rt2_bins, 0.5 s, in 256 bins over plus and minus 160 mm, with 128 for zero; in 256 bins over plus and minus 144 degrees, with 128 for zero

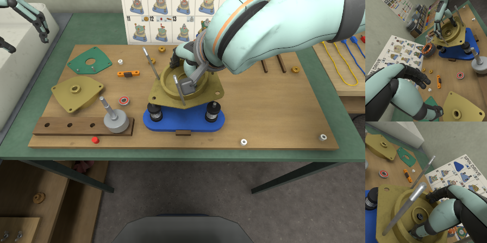R 483 -6 941, 7 3 -100, 86 51 7, 71, tips 13 6 107, 20 90 104, 6 90 105. L 499 299 1025, 0 -1 -100, -57 82 0, 45, tips 13 -10 104, 20 -68 105, 6 -68 105. Base. Head 0 46. Camera 203 1 1239, 49 0 -87, 0 -100 0

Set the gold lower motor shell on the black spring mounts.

0 127 128 127 130 129 128 0 129 129 128 128 126 129 128 128 128 128 128 128 128 128 128 112 128 128 128 128 128 128 128 128 128 128 128 128 128 128
